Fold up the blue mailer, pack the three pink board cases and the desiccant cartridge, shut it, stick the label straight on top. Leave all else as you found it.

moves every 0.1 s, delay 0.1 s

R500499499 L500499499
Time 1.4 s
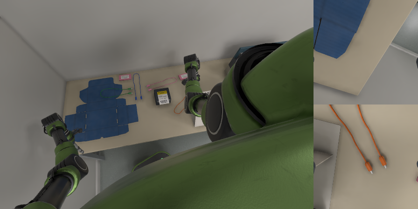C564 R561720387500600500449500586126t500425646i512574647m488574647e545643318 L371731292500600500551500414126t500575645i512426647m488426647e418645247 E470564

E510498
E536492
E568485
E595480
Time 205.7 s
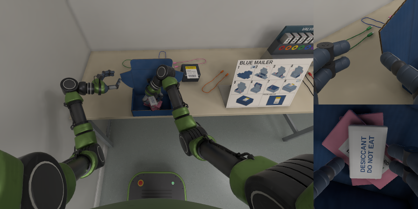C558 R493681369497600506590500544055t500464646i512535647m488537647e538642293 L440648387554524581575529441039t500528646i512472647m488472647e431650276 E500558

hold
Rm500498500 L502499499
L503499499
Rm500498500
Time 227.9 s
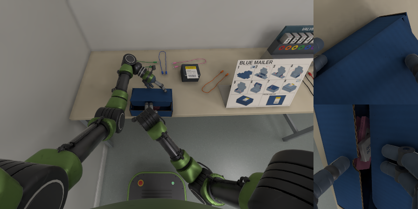C558 R489673346497558582497418558039t500471645i512528647m488526647e547656253 L501672385547588498573460445101t500560645i512441647m488443647e452630310 E500558

R499512492495499500500m500507501 L501504496503503506500m500503500
R499511493m500508501 L501504496m500502500
R499508495 L501503496502502504500t500497501m500501500
hold
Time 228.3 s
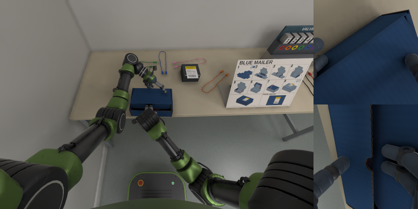C558 R489676344497561579497421561040t500471645i512528647m488528647e547656252 L501672385544590499573463443100t500560645i512441647m488443647e453630310 E500558

Rm500507501
Lt500498501m500500499
R499499499
hold
R499499498 L501503497501502502500m500500501
R499499496 L501504498502504505500
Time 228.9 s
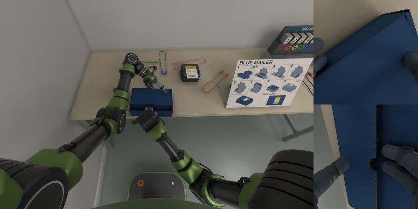C558 R489677343497561579497421561040t500471645i512528647m488528647e548656252 L501672385543590499574464443100t500559646i512441647m488443646e453630310 E500558

R500498490 L501505498503506507500m500499501
R505495479 L501506497504505508500t500499500m500499500
R514492472 L501507496505504508500
R531488471 L501507495505503508500
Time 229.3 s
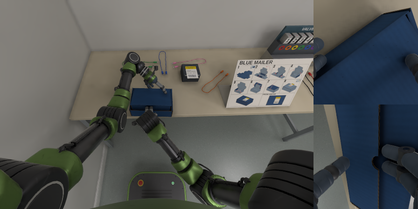C558 R490676340497561579497421561041t500471645i512528647m488530647e550657249 L501673385539592499573469439102t500560646i512441647m488442647e454629310 E500558

R544481480501498502500t500502500i500499500m500498499 L502505496505502507500
R550468500505498504500t500508498i500494499m500489498 L502505497505501507500
R551460522509498507500t500502500i500498500m500493499 L502504498505501507500t500498501
R552462540512498507500t500502500m500498500 L501504498505500507500
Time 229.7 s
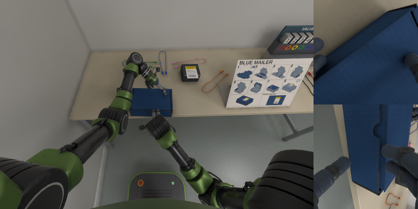C558 R502670336494559580498420559035t500475645i512525646m488528646e557657241 L501674384533595503574476437101t500560646i512441647m488441647e456630309 E500558

R556471551512498506500t500506499i500495499m500496499 L501505498504500506500
R560480557512499504500t500501500i500499500m500499500 L501504498t500498500
R562488559512500503500t500504499i500496499m500495499 L500500498502499503500t500499500i500501500
R563494560512501502500t500497501i500501501m500499501 L496488500502496503500t500488501i500509501m500509501
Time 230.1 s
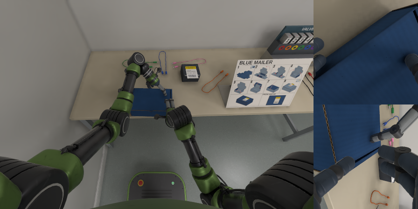C558 R519661352488549586502413549029t500478644i512523646m488525646e556657242 L501675384529596505575481436102t500560646i512441647m488441647e457631308 E500558

R563500560512502501500t500498501 L491478501502493504500t500477501i500517501m500517501
R563504560512502500500i500501501 L487472502503490505500t500465498i500526500m500526500
R562509560513502499500t500501500i500499500m500499500 L485474500502489504500i500521499m500522499
R561516559514503498500t500501500 L485480499502489504500t500507499i500499499m500500499
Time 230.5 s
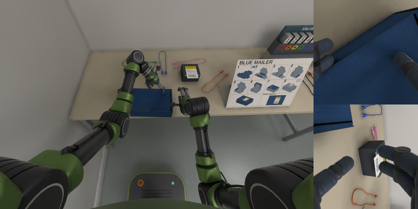C558 R538660370488538592504408538031t500476645i512524647m488524647e554657248 L498669385524597509580486441056t500534646i512460648m488460648e455633305 E500558

R558526556515504497500m500498500 L484484498501488504500
R551540550518506495500t500507498i500494498m500493498 L484487499501488504500i500489500m500489500
R540546546517507494500t500501500i500499500m500498500 L484488499501488504500t500502500i500500499m500500499
R524537547513506495500t500509497i500493498m500493498 L484489498501488503500t500499500i500501500m500501500
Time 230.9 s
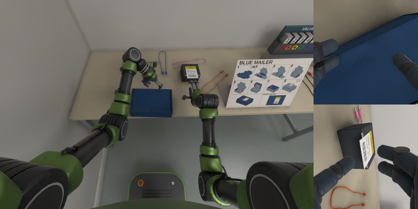C558 R556668388493522597502403522023t500480645i512521646m488520646e555656254 L493664385519597513587490452072t500545646i512456647m488456647e454635303 E500558

R511522545t500500501i500500501m500499500 L484490498501488503500t500495500i500505500m500505500
R502509533t500507498i500494499m500494498 L484491498501488504500t500494499i500505500m500505500
Rt500496502i500502501m500503501 L484492498501489504500t500499500i500502500m500502500
R498501506m500503501 L484492497501489504500t500499500i500501500m500501500
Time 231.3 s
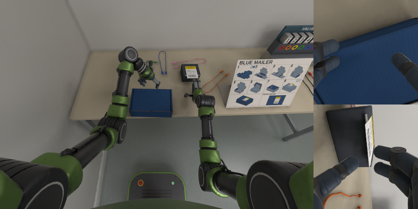C558 R560676401498514599500401514015t500484644i512517646m488516645e556655262 L488661384513598516593493463061t500540645i512461647m488461647e453637301 E500558

L484492497502489504500t500490499i500508499m500508499
L485492497502488504500t500498500i500502500m500502500
L484494498502488504500t500495500i500505500m500505500
L484494498501488503500t500496500i500505500m500505500
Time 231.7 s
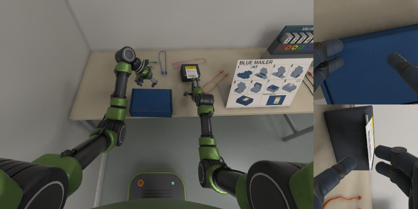C558 R560676402498514599500401514023t500480646i512520646m488520646e556655263 L484659384507598519597498474053t500535645i512465646m488465646e452639299 E500558

L484495498501488503500t500495500i500510500m500505500
L484494498501488504500t500495500i500505500m500505500
L484495498501488504500t500496500i500505500m500505500
L485494498501488504500t500496500i500505500m500505500
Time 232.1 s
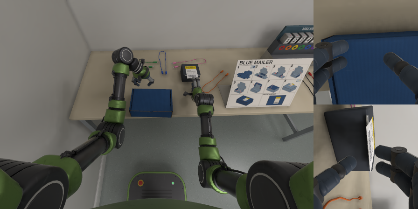C558 R560676402498514599500401514023t500479646i512520646m488520646e556655263 L479658384501598520599502487042t500530645i512472646m488470647e451640297 E500558

L486495498501490503500t500496500m500505500
L490496498501493502500t500496500i500505500m500505500
Lt500499500i500501500m500501500
Lt500490497i500508498m500508498
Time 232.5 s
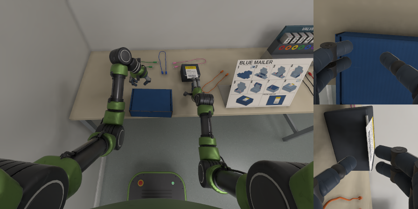C558 R560676402498514599500401514023t500479646i512520646m488520646e556655263 L474656383496598521600505497032t500525645i512477646m488476647e450641296 E500558

Lt500499500i500501500m500501500
Lt500489497i500509498m500509498
Lt500502502i500498501m500499501
R500499503i500499500m500499500
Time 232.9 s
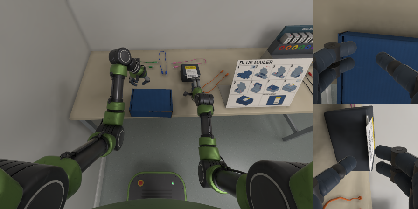C558 R560676402498514599500401514023t500479646i512520646m488520646e556655263 L474656383495598521600505498020t500519644i512482645m488481645e450641296 E500558

R500500512 Lt500505502
R500499522t500502500i500499500
R500499528t500506498i500497499m500497499
R500499527t500502499i500499500m500499500 Li500499500
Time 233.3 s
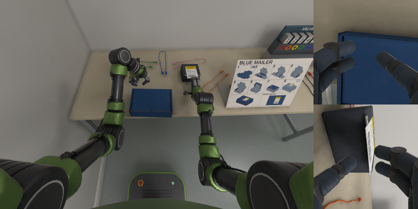C558 R560676406498514599500401514021t500480646i512519646m488519646e556654268 L474656383495598521600505498027t500523646i512479646m488479647e450641296 E500558

R500499519t500499500
Rt500498501
hold
Rt500501500
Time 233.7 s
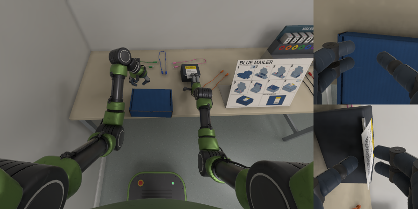C558 R560676412498514599500401514020t500481645i512518646m488518646e556652272 L474656383495598521600505498027t500523646i512478646m488479647e450641295 E500558

Rt500503499i500498500m500498500
Rt500501500i500499500m500499500 L500500499
Rt500501500
Rt500506498i500496499m500496499
Rt500499500i500501500m500500501
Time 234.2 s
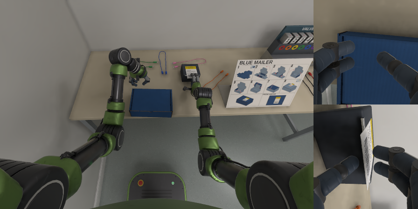C558 R560676412498514599500401514017t500483645i512517646m488517646e556652273 L474656383495598521600505498027t500523646i512478646m488479647e450641296 E500558

Rt500504499i500497499m500497499
Rt500498501i500501500m500501500
R500499499t500503499i500497499m500497499
Rt500507497i500494498m500494498
Rt500510496i500492498m500491497
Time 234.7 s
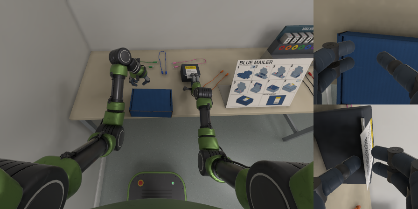C558 R560676412498514599500401514009t500487643i512514645m488514645e556652273 L474656383495598521600505498027t500523646i512478646m488479647e450641296 E500558

Rt500497502i500502502m500501501
Rt500495503i500503502m500503502
Rt500500501i500500501m500499501
Rt500509497i500493498m500493498
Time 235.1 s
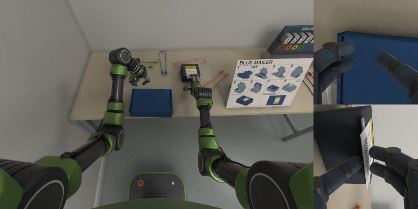C558 R560676412498514599500401514008t500487644i512513646m488512646e556652273 L474656383495598521600505498027t500523646i512478646m488479647e450641296 E500558

Rt500499501i500501501m500501501
Rt500501500i500498500m500499500
Rt500504499i500496499m500496499
Rt500496502i500500501m500501501
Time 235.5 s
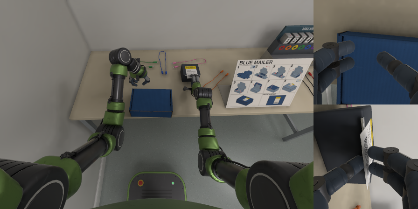C558 R560676412498514599500401514001t500492643i512510646m488509646e556652273 L474656383495598521600505498027t500523646i512478646m488479647e450641296 E500558

Rt500500502i500497501m500497501
Rt500498502i500502501m500502501
Rt500501500i500498499m500498499
Rt500505497i500495497m500495497
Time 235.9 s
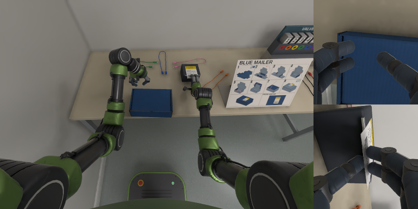C558 R560676412498514599500401514001t500492645i512509646m488509646e556653273 L474656383495598521600505498027t500523646i512478646m488479647e450641296 E500558

Rt500509495i500492496m500492496
hold
Rt500509496i500492497m500492497
hold
hold
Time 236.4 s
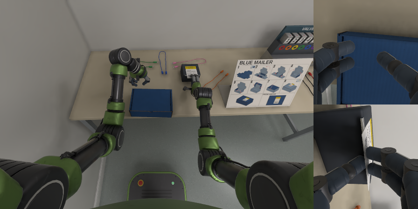C558 R560676412498514599500401514000t500493643i512508645m488508645e556652273 L474656383495598521600505498027t500523646i512478646m488479647e450641296 E500558

hold
R500491496
R500483493
R500476490
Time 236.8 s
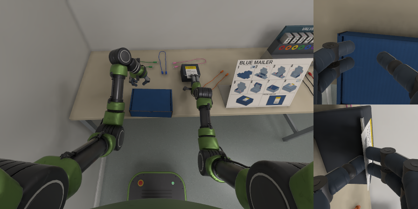C558 R560675412498514599500401514000t500493643i512507645m488507645e556653272 L474657383495598521600505498027t500523646i512478646m488479647e450641295 E500558

R500473488
R500478491
hold
hold
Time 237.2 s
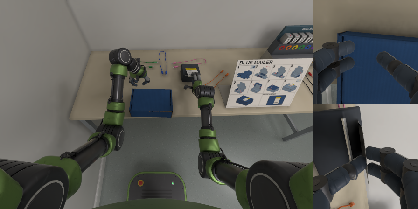C558 R560668409498514599500401514000t500494643i512507645m488507645e556653271 L474656383495598521600505498027t500523646i512478646m488479647e450641296 E500558

hold
hold
hold
hold
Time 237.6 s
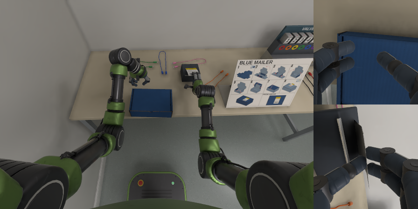C558 R560667409498514599500401514000t500494643i512507645m488507645e556653270 L474656383495598521600505498027t500523646i512478646m488479647e450641295 E500558

hold
B498504499
B492514495
B485525491
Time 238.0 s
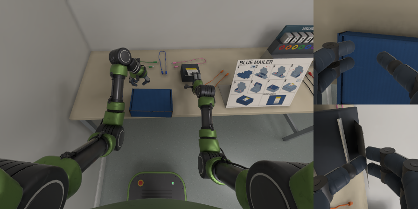C558 R560668409498514599500401514000t500494643i512507645m488507645e555653269 L474657383495598521600506498027t500523646i512478646m488479647e449641295 E500558

B482530490
B485525493
hold
hold
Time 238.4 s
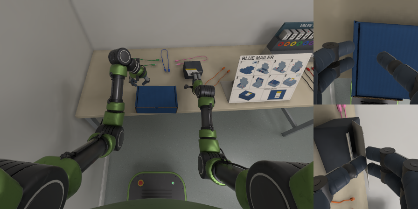C558 R562666410498513599499401513000t500494643i512507645m488507645e559653272 L475656384496598522600504498027t500523646i512478646m488479647e453641298 E500558

hold
hold
hold
hold
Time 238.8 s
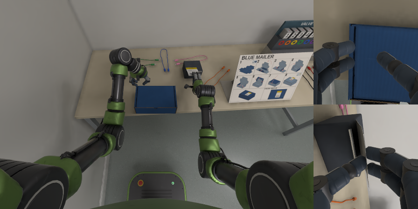C558 R560668409498514599500401514000t500494643i512507645m488507645e555653269 L474657383495598521600506498027t500523646i512478646m488479647e449641295 E500558

hold
hold
hold
hold
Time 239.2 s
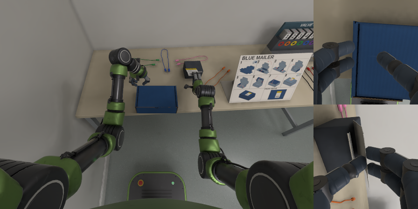C558 R561667409498514599500401514000t500494643i512507645m488507645e557653271 L474657383495598521600505498027t500523646i512478646m488479647e451641296 E500558

hold
hold
hold
R486486489498499500500 L512499510500498500500
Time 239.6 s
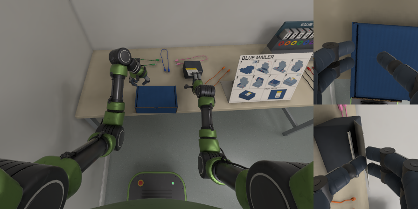C558 R560667409498514599500401514000t500494643i512507645m488507645e556653270 L474656383495598521600505498027t500523646i512478646m488479647e451641296 E500558

R472476479497499500500 L524499521500497500500
R456471468496498500500 L525499521
R448475462497499499500 L516499513500498500500
R443482458
